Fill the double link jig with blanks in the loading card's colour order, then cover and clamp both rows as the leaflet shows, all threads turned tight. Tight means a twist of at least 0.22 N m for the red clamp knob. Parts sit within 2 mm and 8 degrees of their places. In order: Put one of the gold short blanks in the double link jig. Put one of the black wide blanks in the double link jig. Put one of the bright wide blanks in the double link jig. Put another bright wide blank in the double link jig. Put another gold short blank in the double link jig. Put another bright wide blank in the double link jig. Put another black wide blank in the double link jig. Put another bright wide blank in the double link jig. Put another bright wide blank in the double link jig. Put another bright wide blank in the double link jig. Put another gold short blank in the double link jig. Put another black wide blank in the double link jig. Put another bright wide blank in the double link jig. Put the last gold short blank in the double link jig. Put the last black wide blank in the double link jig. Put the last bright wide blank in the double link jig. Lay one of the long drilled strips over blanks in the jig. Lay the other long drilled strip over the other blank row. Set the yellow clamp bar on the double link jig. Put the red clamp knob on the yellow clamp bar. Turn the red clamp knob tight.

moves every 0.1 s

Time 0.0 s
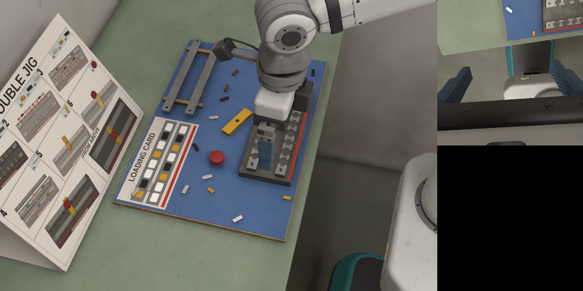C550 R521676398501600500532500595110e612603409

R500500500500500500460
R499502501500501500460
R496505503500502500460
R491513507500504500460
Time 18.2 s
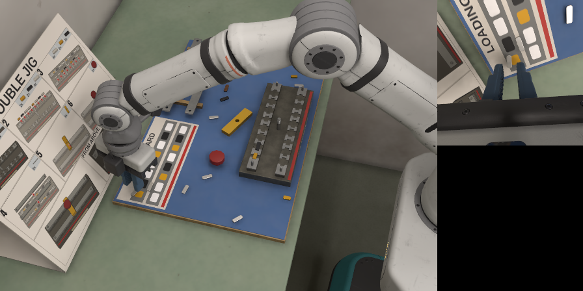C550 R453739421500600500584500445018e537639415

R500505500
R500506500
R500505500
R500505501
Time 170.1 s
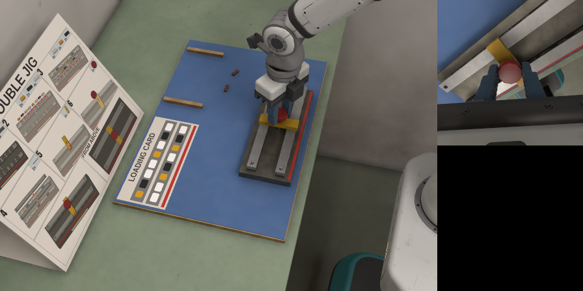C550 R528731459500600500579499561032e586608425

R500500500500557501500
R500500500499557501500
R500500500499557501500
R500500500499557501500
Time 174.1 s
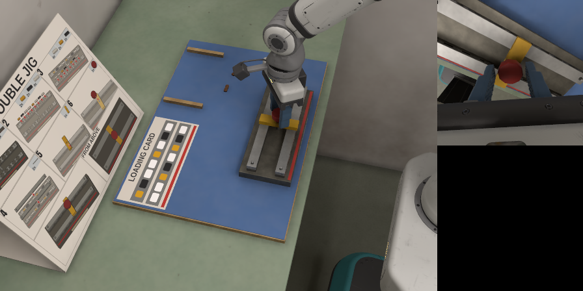C550 R529732459500600500460500592042e586608425

R500500500500444500500
R500500500500443500500
R500500500501443500500
R500500500501443500500
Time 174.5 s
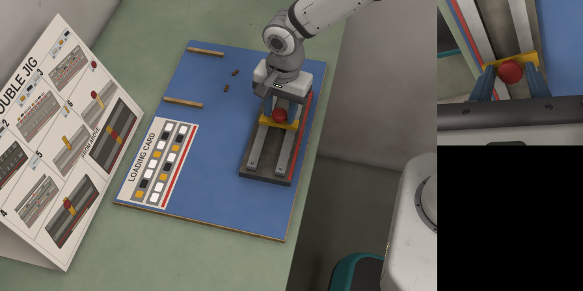C550 R528732459500600500406500535042e586608425

R500499500500443500500
R500499500500443500500
R500500500500444500500
R500500500501445500500
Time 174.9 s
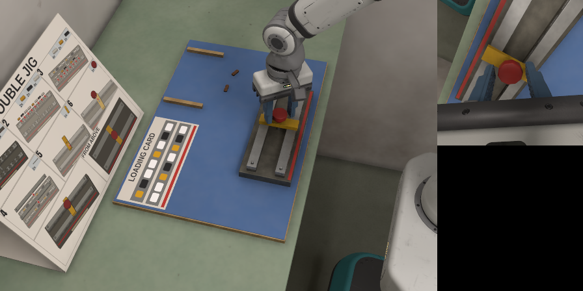C550 R528732459500600500406500466042e586608425

R500500500500461500500
R500500500500483500500
hold
R500500500500500500460
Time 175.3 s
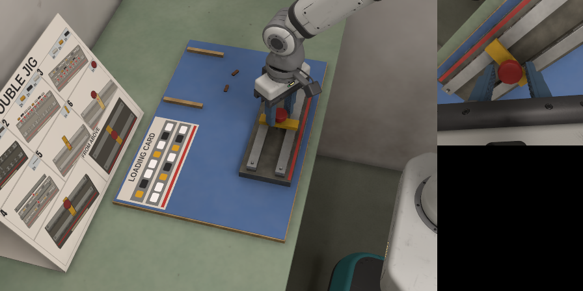C550 R528732459500600500423500436042e586608425

R500500500500500500460
R500500500500500500460
R500499500500500500465
R500499500500502500500
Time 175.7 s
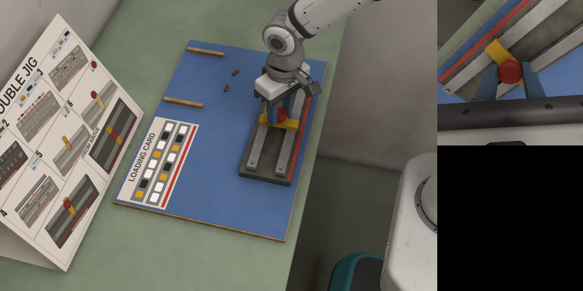C550 R528732459500600500423500436032e586608425

R500499500500519500500
R500500500500540500500
R500500500500553500500
R500500500500556500500
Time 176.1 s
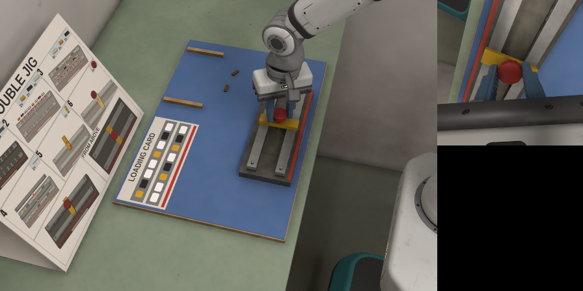C550 R528732459500600500401500487032e586608425

R500500500500556501500
R500500500500557501500
R500499500500557501500
R500500500500557501500
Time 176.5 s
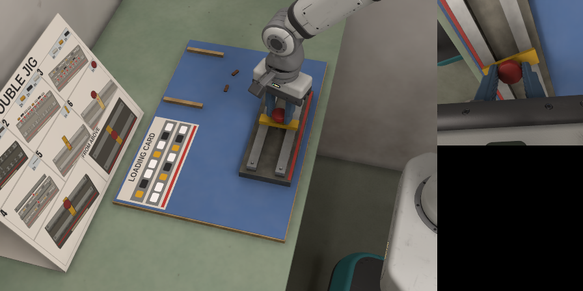C550 R528732459501600500422500562032e586608425

R500500500500557501500
R500500500500557501500
R501500500500557501500
R501500500500557501500
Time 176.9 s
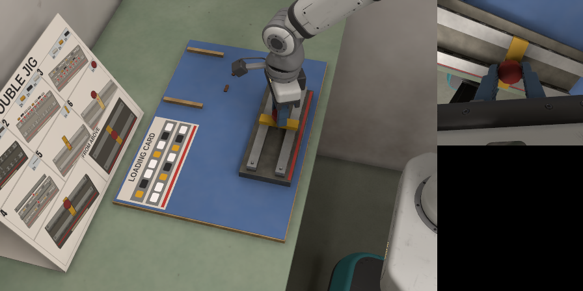C550 R528732459500600500492500600032e586608426

R501500500500557500500
R501500500500556500500
R501500500500556500500
R501499500499557500500
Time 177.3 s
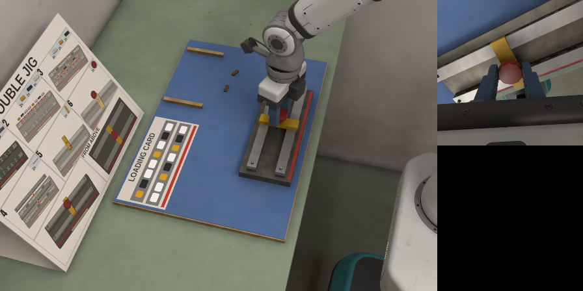C550 R528732459500600500566500575032e586608425

R501499500499557500500
R500500500499557501500
R500500500500557501500
R500500500500557501500
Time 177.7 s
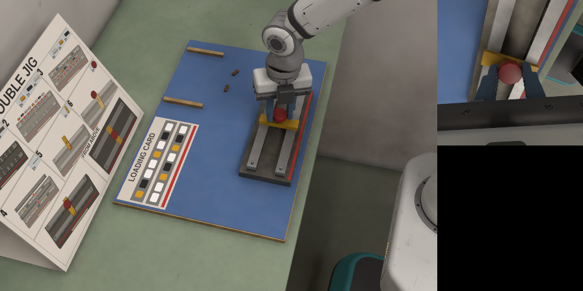C550 R528732459501600500600499504032e586608426

R500500500500557501500
R500500500500557501500
R500500500500557501500
R500500500500556501500
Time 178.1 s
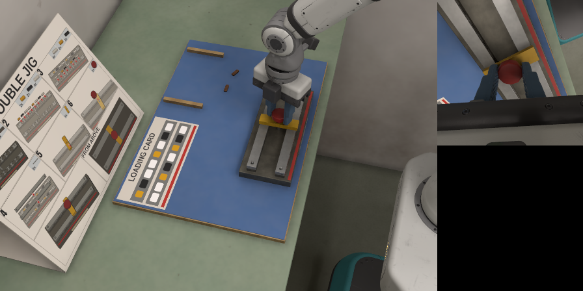C550 R528732459501600500572499430032e586608426

R500500500500556501500
R500499500500557501500
R500499500500557501500
R500499500500555501500
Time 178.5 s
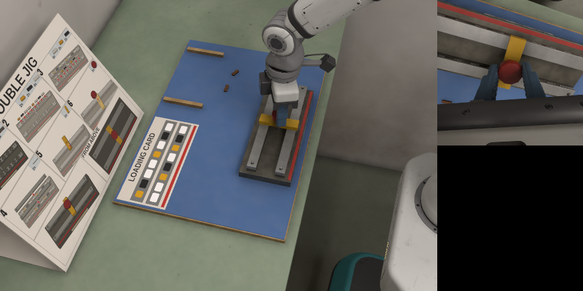C550 R528732459500600500500500400032e586608426

R500499500500539501500
R500499500500518500500
hold
hold
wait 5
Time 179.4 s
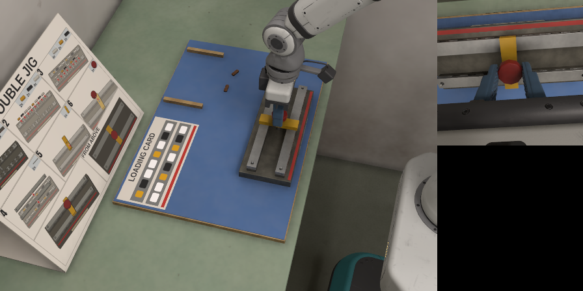C550 R528732459500600500475500403032e586608426

R500498500500500500510
hold
hold
hold
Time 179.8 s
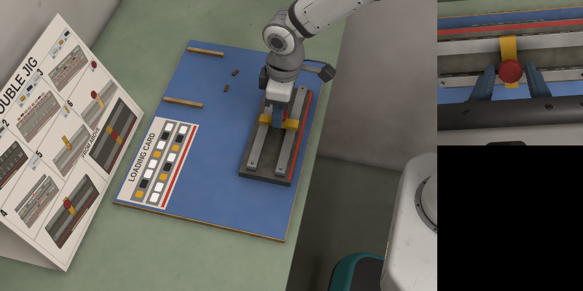C550 R528731459500600500475500403042e586608426

R500500500500491500500
R500500500501471500500
R500500500501453500500
R501500499500445500500
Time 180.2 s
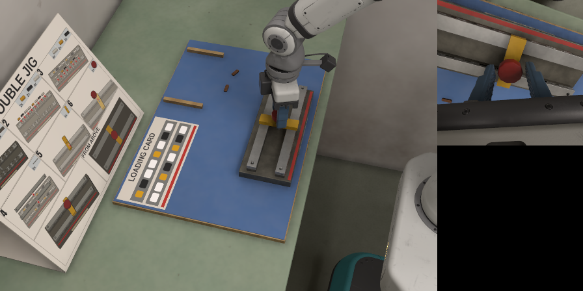C550 R528732459500600500521500402042e586608425

R501500500500443500500
R500500500500443500500
R500500500500443500500
R500500500500443499500
